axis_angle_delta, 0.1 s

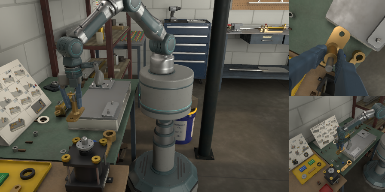R 360 577 983, 0 0 -100, -96 -29 0, 25. Base. Camera -32 1458 1441, 11 -91 -41, -99 -12 0

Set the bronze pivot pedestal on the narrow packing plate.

position: -2.9 -4.2 1.1; rotation: -0.77 0.61 -0.19 0.3; gripper: 0.0
base: 0.0 0.0 0.0
